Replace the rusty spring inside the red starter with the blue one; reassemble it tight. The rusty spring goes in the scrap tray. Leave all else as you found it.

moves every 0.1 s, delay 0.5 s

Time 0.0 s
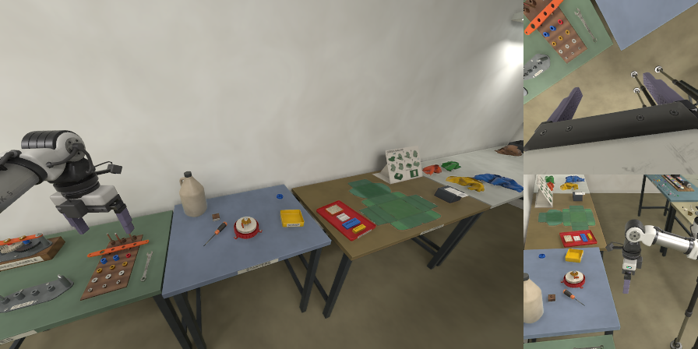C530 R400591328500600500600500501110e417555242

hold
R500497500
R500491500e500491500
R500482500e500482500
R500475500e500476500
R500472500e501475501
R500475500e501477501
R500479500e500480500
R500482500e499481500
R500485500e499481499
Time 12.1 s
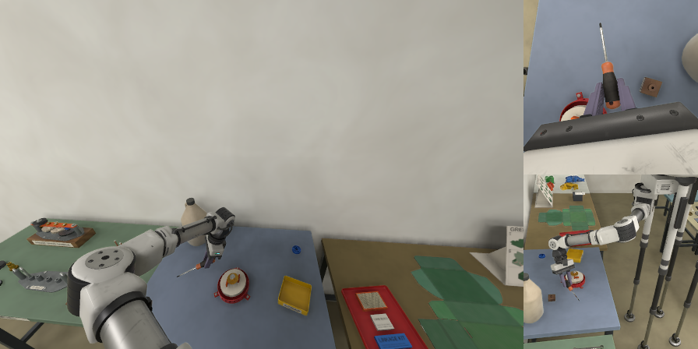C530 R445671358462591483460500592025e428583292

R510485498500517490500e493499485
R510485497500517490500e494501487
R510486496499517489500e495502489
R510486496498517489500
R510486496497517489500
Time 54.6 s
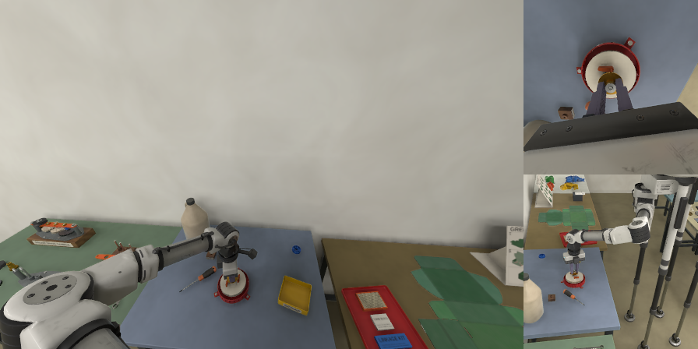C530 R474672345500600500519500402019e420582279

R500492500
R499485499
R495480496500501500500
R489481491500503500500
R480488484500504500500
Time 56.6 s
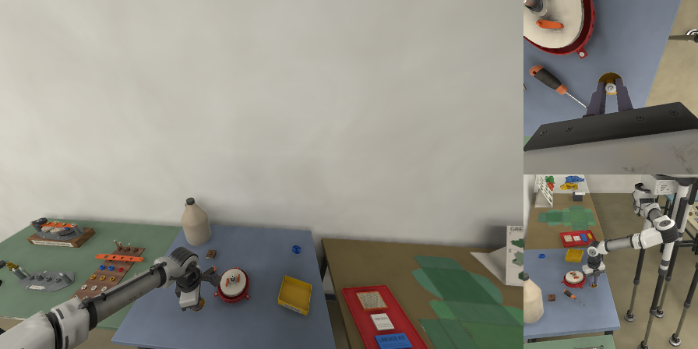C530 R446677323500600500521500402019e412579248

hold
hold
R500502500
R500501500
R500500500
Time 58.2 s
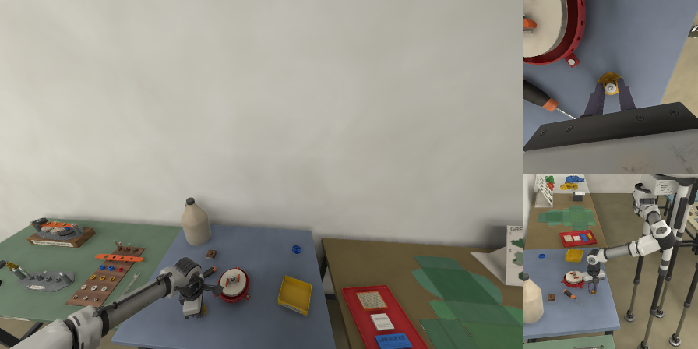C530 R446688323500600500518500402031e412588250

R500457500500505500500
R506454505500507500506
R517460514500508500500
R529472523500508500500
R537487530500508500500e507497541
R542497533500507500500e510503549
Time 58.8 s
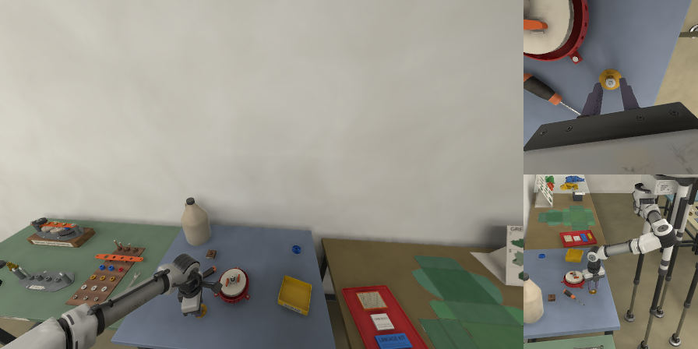C530 R446681323500600500517500401031e412583249

R544500535500507500500e513505551
R539505530500506500500e514508545
R529514523500504500500
R517523514500502500500
R507527506
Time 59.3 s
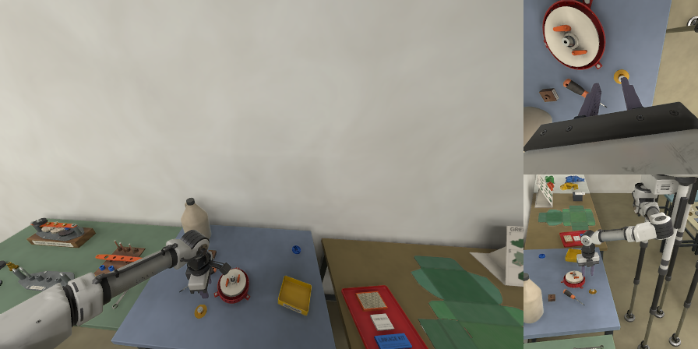C530 R456665331500600500504500400037e414575258

R502525501
R500519500
R500511500
R500505500
hold
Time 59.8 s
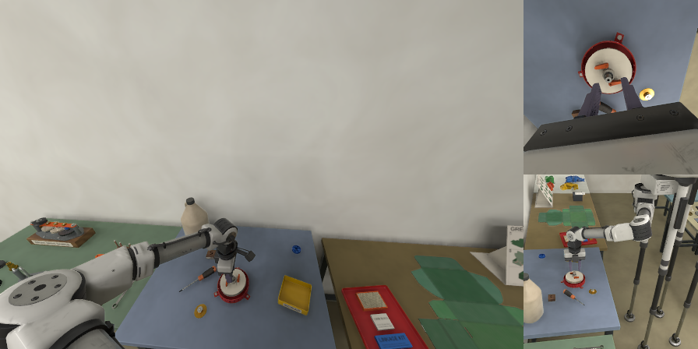C530 R473668344500600500495500400037e420580278

hold
hold
hold
hold
hold
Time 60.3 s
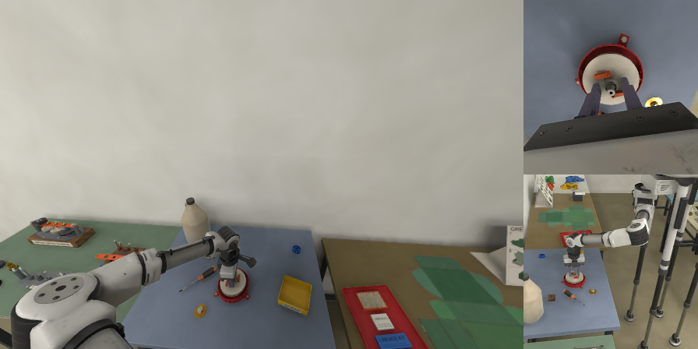C530 R474678345500600500495500400037e421585280

hold
hold
R500501500
R500503500500500500463
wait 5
R500499500
R500493500
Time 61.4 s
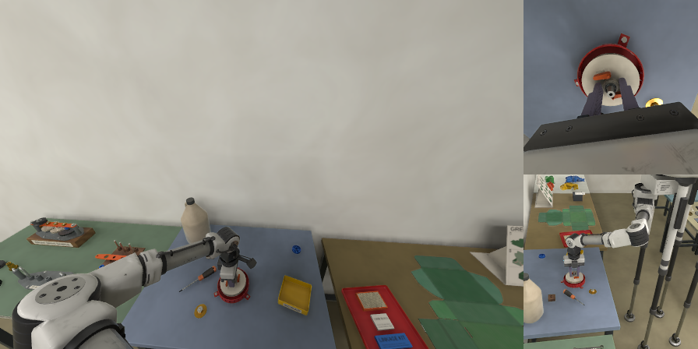C530 R474678345500600500495500400026e421586280

R500485500e499487498
R499476500
R499470500
R500469500
R502470501
R513479507e506489510
R526488516e512493523
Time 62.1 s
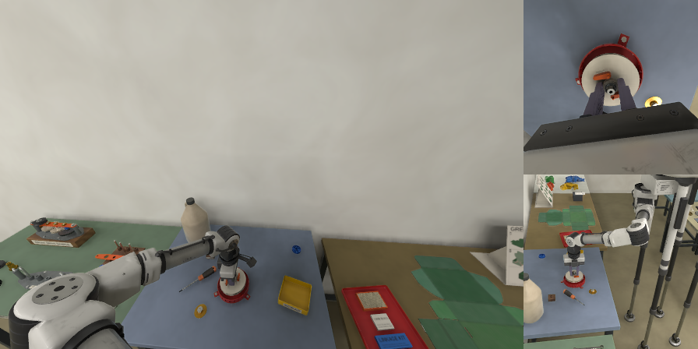C530 R474676345500600500495500400025e421584280

R536496522
R540499524
R541501525
R541503525e526506536
R538510523e526509533
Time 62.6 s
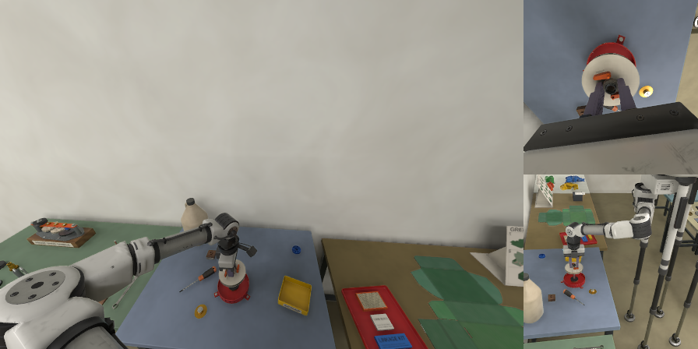C530 R475662346500600500495500400025e421577279

R532518519e523512527
R521529512e517519519
R510536506e511520512
R503537502
R501533501
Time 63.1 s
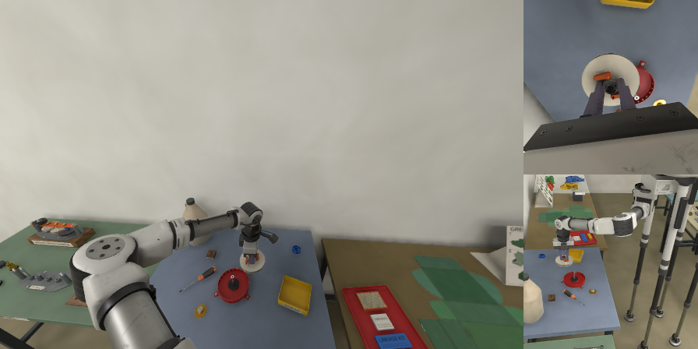C530 R493661357500600500495500400025e432579297

R500524500
R500518500
R500512500
R500509500
hold
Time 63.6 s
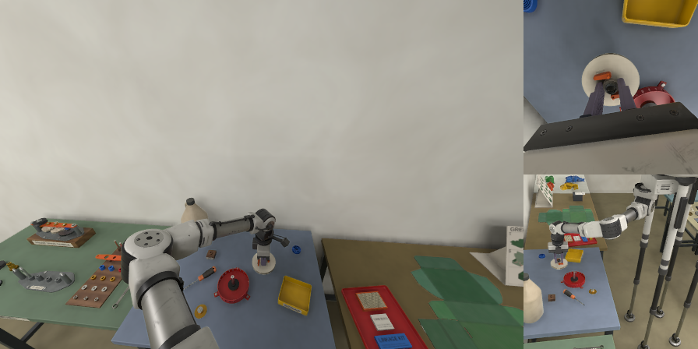C530 R505674364500600500495500400025e441588307

hold
R499501500
R499500500
hold
hold
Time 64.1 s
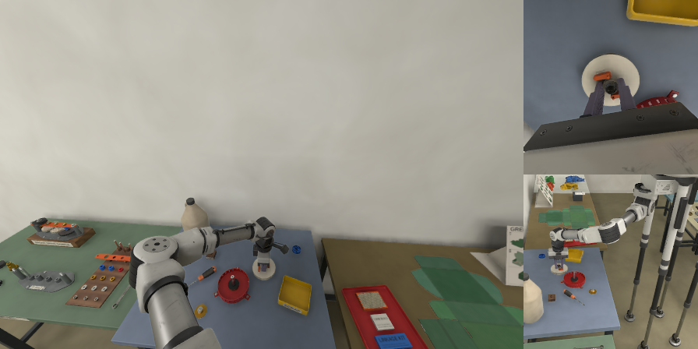C530 R505685364500600500495500400025e442593307

R500500500500500500512
hold
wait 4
R500493500
R500481500e498486499
R498466499e494477496
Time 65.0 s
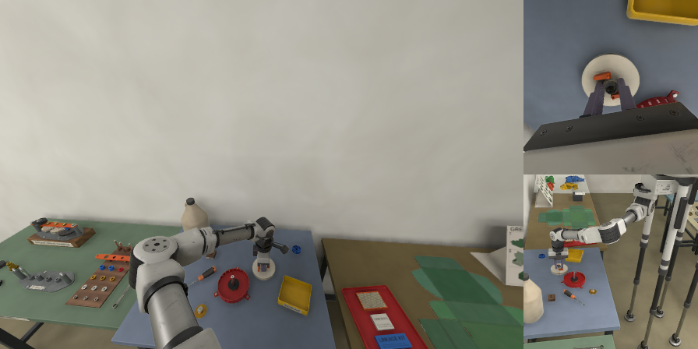C530 R505685364500600500495500400032e442593307

R496454498
R486457491500501500496
R470469482e475479473
R457486474e469483463
R451495471e467488456
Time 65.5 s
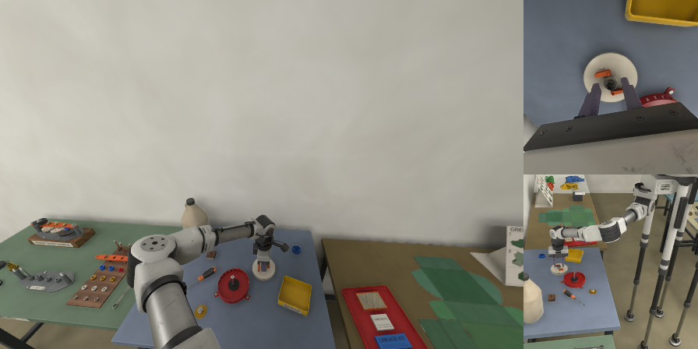C530 R505682364500600500495500400037e442592307

R451502470e470493455
R453503472
R463512478
R479526487
R493535495
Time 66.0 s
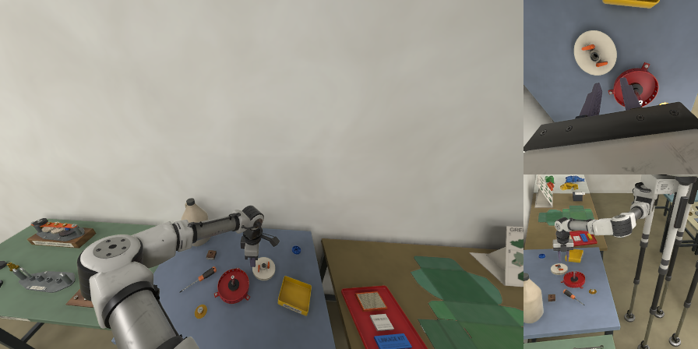C530 R494665358500600501494501400034e432580297

R499536499e502518506
R500529500
R500520500
R500512500
hold
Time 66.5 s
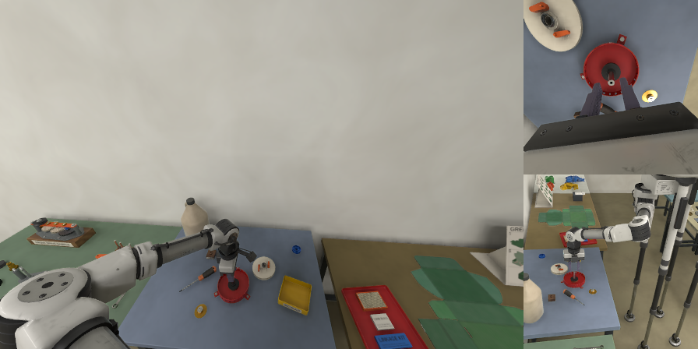C530 R474671345500600500494500400033e421580279

hold
hold
hold
hold
hold
